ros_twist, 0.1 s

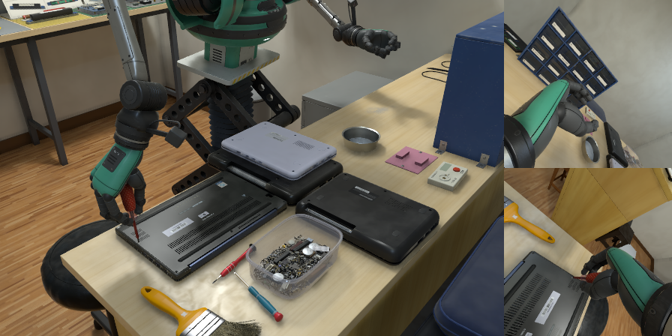R 204 -651 89, -5 23 -97, -21 -95 -21, 10, tips 15 33 124, 24 59 125, 6 56 125, -10 43 56, -22 42 51. L 363 211 207, 37 -93 -2, -93 -36 -3, 42, tips 15 -18 124, 23 -75 126, 6 -75 125, -10 -40 66, -21 -39 60. Base. Camera 765 -1092 584, -47 72 -51, 84 54 -2

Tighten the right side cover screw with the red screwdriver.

right_twist: {linear: {x: -0.001, y: 0.006, z: -0.011}, angular: {x: 0.00, y: 0.00, z: -1.10}}
right_gripper: {position: 0.001}
right_thumb: {thumb_x: 0.000, thumb_y: 0.000, thumb_z: 0.000}
right_index: {index_x: 0.000, index_y: 0.000, index_z: 0.000}
right_middle: {middle_x: 0.000, middle_y: 0.000, middle_z: 0.000}
right_ring: {ring_x: 0.000, ring_y: 0.000, ring_z: 0.000}
right_little: {little_x: 0.000, little_y: 0.000, little_z: 0.000}
left_twist: {linear: {x: 0.000, y: 0.000, z: 0.000}, angular: {x: 0.00, y: 0.00, z: 0.00}}
left_gripper: {position: 0.042}
left_thumb: {thumb_x: 0.000, thumb_y: 0.000, thumb_z: 0.000}
left_index: {index_x: 0.000, index_y: 0.000, index_z: 0.000}
left_middle: {middle_x: 0.000, middle_y: 0.000, middle_z: 0.000}
left_ring: {ring_x: 0.000, ring_y: 0.000, ring_z: 0.000}
left_little: {little_x: 0.000, little_y: 0.000, little_z: 0.000}
cmd_vel: {linear: {x: 0.000, y: 0.000}, angular: {z: 0.00}}
